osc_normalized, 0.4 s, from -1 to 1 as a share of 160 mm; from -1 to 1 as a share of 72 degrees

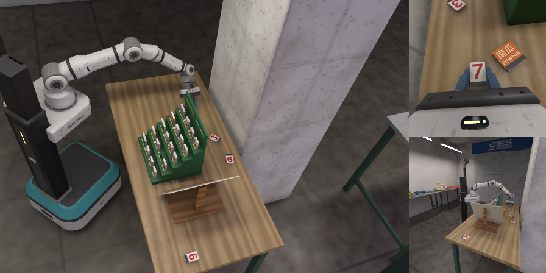R 529 -536 17, -40 -50 -77, -78 63 -1, 37. Base. Camera -804 -1233 1572, 59 26 -77, 52 -85 11

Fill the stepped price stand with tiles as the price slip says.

[0.000, -0.006, -0.004, 0.002, 0.001, 0.002, 0.06, 0.000, 0.000, 0.000]
